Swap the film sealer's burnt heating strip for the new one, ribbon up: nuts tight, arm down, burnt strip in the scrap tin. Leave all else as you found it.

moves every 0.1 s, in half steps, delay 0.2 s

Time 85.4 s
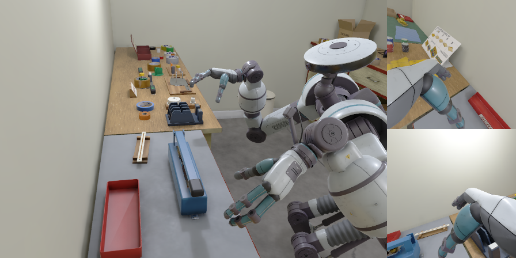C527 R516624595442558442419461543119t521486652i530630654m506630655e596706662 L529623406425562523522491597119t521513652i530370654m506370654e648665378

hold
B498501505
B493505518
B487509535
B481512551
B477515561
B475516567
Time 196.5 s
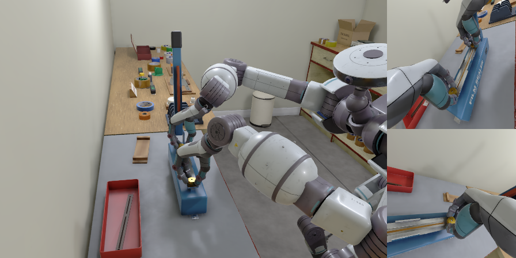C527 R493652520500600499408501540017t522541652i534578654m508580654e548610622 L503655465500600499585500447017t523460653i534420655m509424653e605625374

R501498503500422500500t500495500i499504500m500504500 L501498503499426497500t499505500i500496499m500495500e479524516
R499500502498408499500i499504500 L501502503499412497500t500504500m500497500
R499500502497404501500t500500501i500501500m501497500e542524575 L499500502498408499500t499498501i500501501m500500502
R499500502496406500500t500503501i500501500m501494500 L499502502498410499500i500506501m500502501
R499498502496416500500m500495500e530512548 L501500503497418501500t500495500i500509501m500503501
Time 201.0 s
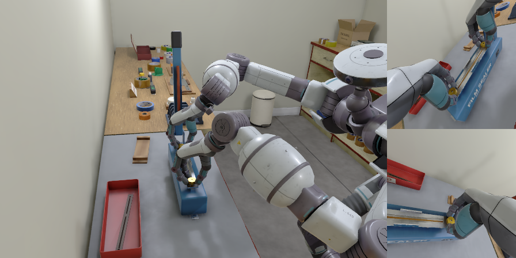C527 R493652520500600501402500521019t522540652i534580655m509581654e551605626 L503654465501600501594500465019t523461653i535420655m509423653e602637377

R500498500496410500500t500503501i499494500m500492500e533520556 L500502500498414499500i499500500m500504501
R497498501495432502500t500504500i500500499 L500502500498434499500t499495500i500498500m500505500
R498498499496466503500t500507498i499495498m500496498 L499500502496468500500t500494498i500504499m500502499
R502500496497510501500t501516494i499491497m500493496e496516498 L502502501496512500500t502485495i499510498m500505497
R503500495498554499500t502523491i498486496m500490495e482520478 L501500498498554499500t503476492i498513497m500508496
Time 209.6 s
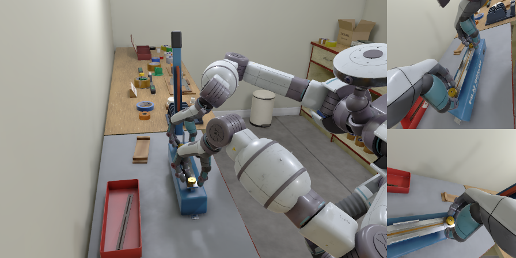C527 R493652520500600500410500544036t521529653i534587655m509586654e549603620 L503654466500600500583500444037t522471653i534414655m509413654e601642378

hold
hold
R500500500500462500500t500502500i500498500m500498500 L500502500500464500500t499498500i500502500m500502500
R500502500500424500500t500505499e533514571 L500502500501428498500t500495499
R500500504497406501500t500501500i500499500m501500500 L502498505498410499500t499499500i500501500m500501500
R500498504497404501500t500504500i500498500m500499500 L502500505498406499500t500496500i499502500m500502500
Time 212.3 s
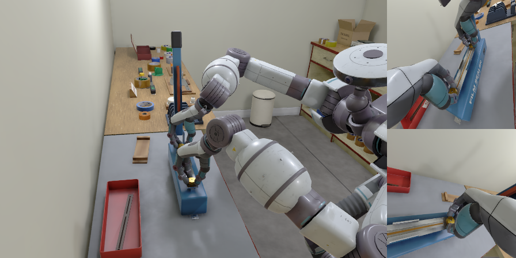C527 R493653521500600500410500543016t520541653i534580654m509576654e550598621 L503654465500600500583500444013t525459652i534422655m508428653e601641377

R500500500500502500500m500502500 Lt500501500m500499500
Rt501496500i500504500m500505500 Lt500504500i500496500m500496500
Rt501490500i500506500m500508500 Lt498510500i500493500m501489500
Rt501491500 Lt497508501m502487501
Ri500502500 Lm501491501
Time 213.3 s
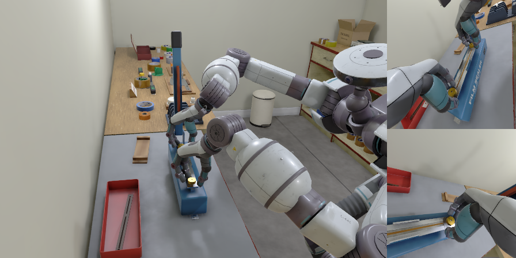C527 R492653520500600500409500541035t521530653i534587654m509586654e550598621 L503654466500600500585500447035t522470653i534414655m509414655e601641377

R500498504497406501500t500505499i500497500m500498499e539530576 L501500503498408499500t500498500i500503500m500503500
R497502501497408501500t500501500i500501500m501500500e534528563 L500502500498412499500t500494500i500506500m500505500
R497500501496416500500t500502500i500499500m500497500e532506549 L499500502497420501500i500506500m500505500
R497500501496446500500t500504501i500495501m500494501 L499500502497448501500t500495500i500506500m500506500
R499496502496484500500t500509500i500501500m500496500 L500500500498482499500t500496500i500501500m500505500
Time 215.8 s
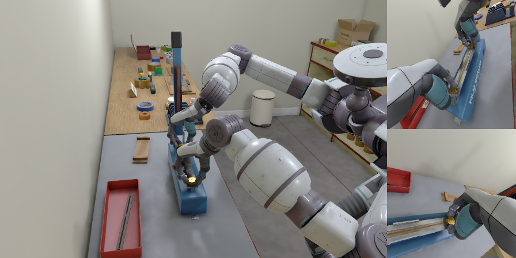C527 R492653521500600500410500544018t517541651i534580654m508579654e551594620 L502654466500600500582500443017t527461652i535421655m508425653e601640377

Rt504493501i499504501m501504500 Lt496506500
Li500499500m500497501
R500496500i500498500 L500496500m500501501
R500490500i500497500 L500490500t499500501
R509464500499492502500t500496500i500502500m500504500e512478508 L504468495501496503500
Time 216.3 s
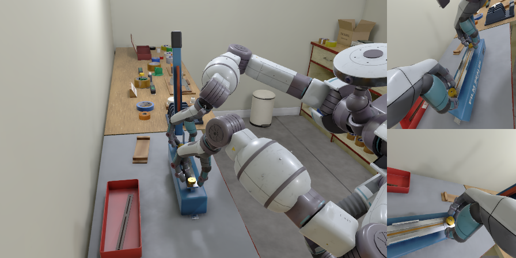C527 R492653521500600500410500544037t521530653i533588655m509586654e551594620 L503654466500600500582500443037t522471653i534413655m509412654e601640377

R525420499500476504500t500493500i500506500m500507500e526462525 L514434485504490506500
R550390502503464512500t500492500i500508500m500508500e539454543 L529414467506484512500
R582392510505462522500 L547418452507480517500
R601410517506462529500e544498574 L559442437509480518500
R601416526504464533500e546514580 L562458425509482518500
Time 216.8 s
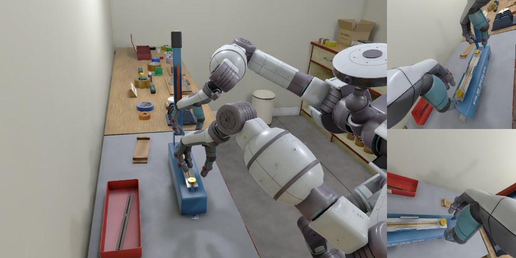C527 R499635521493600501404493527050t521523653i534594655m509594654e556587625 L506640461494600503587507451037t522471654i534413655m509414655e604636374

R587416537503466535500e548526581 L562470421507482517500
R566406552503470535500e554534588 L564472422507482517500
R543400567502474534500e559546590 L564470422507484517500
R524396576498478532500e560560588 L559472417506486516500
R506398580492484531500e567558583 L555474413505486513500
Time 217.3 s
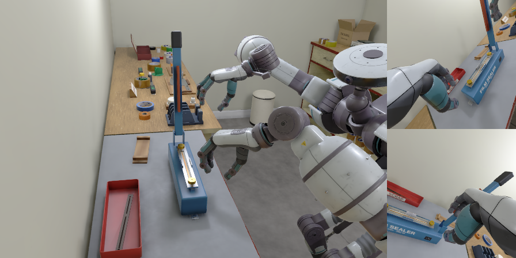C527 R521610531461592498408461496053t521521653i534595655m509595654e569590646 L523629442476597508591526467037t522471654i534413655m509414655e631635359

R492400582480488528500e582550583 L549476411505488513500
R484412575468492520500e585544578 L548474410503490512500
R478436560457498511500 L546474409504490511500
R470458543453504502500 L544474408504490511500
R464472534450506498500 L542478407502490510500
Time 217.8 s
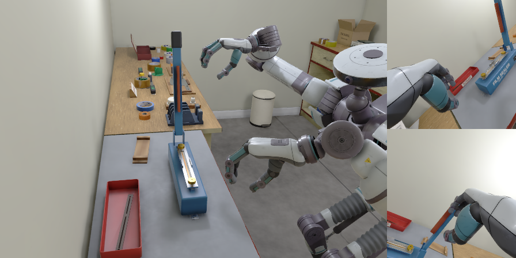C527 R520584550442578477421439494053t521521653i534595655m509595654e588603669 L536622418462592508590539479037t522471654i534413655m509414655e664631350

R466474530449506496500 L542478407501490512500
R469476532449506496500 L543476410503490512500
R471476533449508496500 L539478428502492510500
R470476530448506497500 L520488463
R469478527449506496500e524512514
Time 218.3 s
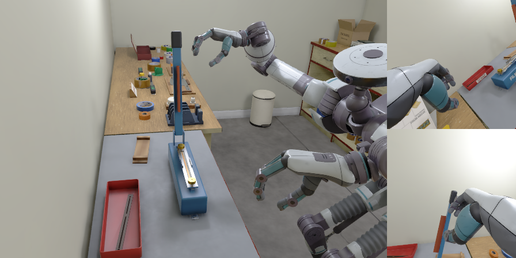C527 R512576557443564449419445522053t521521653i534595655m509595654e597611676 L547616396452588507587548487037t522471654i534413655m509414655e696622351

R467480528451506496500 L494504499500500500500
R469476527451506496500 L498502499
R472476526451506496500
R473476525451508496500
R473478525449508496500
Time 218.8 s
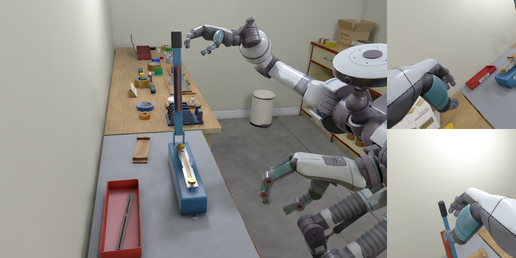C527 R504567564442535426419469549053t521521653i534595655m509595654e603616680 L549615391450586507586550489037t522471654i534413655m509414655e701620352

R471478524449506496500
R470478526451506496500
R474482517459506498500e494498495
R480492499e487496494
R488496488
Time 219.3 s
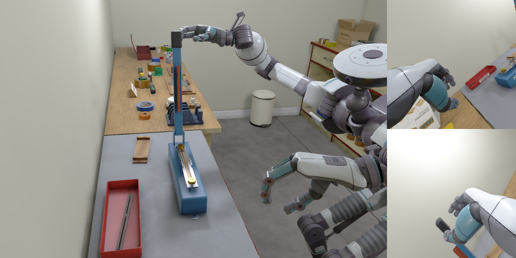C527 R496560570439502421421499561053t521521653i534595655m509595654e603619680 L549615391450586507586550489037t522471654i534413655m509414655e701620352

R494500490500500500500
hold
hold
hold
hold
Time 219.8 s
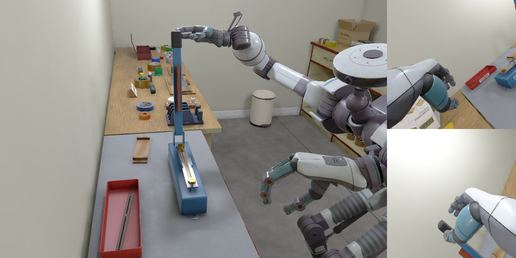C527 R494559569438498421421503562053t521521653i534595655m509595654e600618679 L549615391450586507586550489037t522471654i534413655m509414655e701620352

R482500478
R465500457
R461502452
R467502462t500502500i500498500m500498500
R479500474t500506500i500495500m500495500
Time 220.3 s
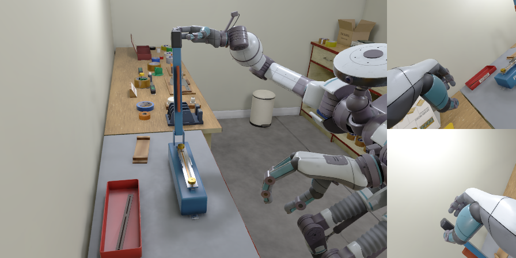C527 R489559563438498421421502562053t521521653i534595655m509595654e595617676 L549614391450586506586550489037t522471654i534413655m509414655e701620352

R489498486t500509500i500492500m500492500
R495498493t500510500i500490500m500490500
Rt500497500i500489500m500489500
Rt500504499i500497499m500499499
R502500496t501519496i499493498m500496498
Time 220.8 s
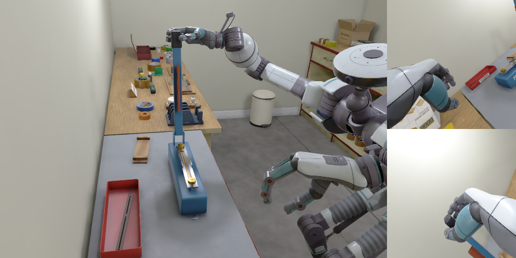C527 R485559558438498422421503562039t521527653i534588655m509585655e587617671 L549615391450586507586550489037t522471654i534413655m509414655e701620352

R508494479506500501500t503533491i498488496m499492496
R509490462513500502500t503534490i498484496m499488495e480482482
R511486434520498505500t503532490i498479494m499484494e464474469
R515486412526498506500i498479495e452466457
R520488399531496506500t502530491e445462447
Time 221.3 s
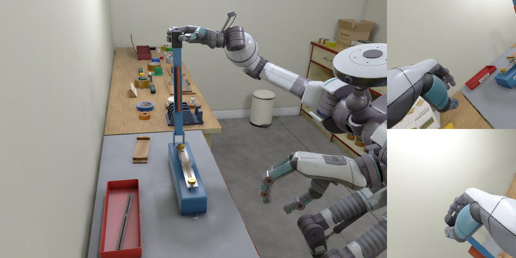C527 R486558553437502422422499563034t522532652i534589655m509585654e585615669 L549614392450587506586550489037t522471654i534413655m509414655e701620352

R520494392532496507500e443462439
R521502390532496507500e445462438
R521508390532496507500e448464437
R520514392533496505500e450466434
R522520393533494505500e455466432
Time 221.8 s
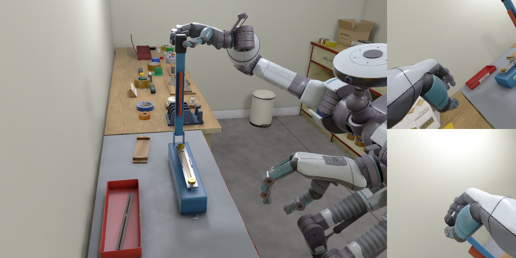C527 R491557527436519426423477560034t522531652i534588655m509584653e571605654 L549615391450587506586550489037t522471654i534413655m509414655e701620352

R521528395533494505500e459466432
R522534398533496505500e462466431
R521540399533496505500e465468430
R522546402533494505500e467474429
R521552406533494505500t501531490m500486495e472474429
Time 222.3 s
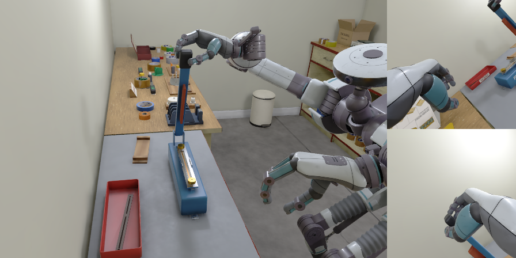C527 R497564501434536434426456550034t522532652i534588655m509584653e558595634 L549615391450587506586550489037t522471654i534413655m509414655e701620352

R521556410533496505500e473478427
R521562415534496503500e475482431
R520568416534494503500e479484432
R520574421534494503500e482486431
R519578427534496503500e483490430
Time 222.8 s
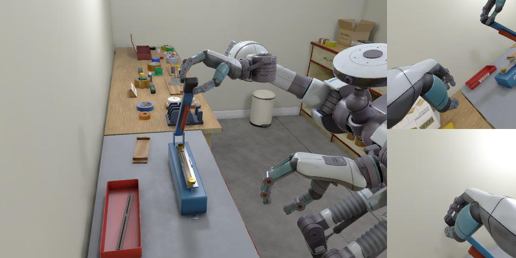C527 R501577480432549446429440537034t523532652i534589655m509584653e550588613 L549615391450587506586550489037t522471654i534413655m509414655e701620352

R519582432534496503500e484492431
R518586435532496502500e485498433
R516590443532496502500e486504436
R516592448534496503500t500530491m499486496e488506437
R515596454535496501500e492504438
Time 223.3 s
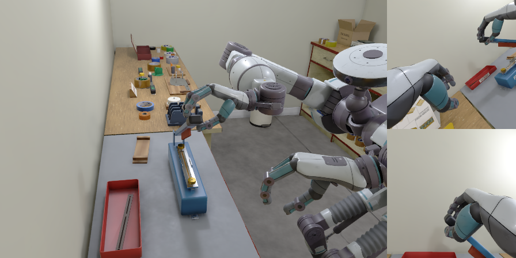C527 R505601459428559463433427515034t523532652i534589655m509584653e546586592 L549615391450587506586550489037t522471654i534413655m509414655e701620352

R514600460533496500500e493508441
R514602467533496500500e493512446
R513602473533496500500e495514446
R511596481531498499500e495514455
R510586487529498500500e496514463
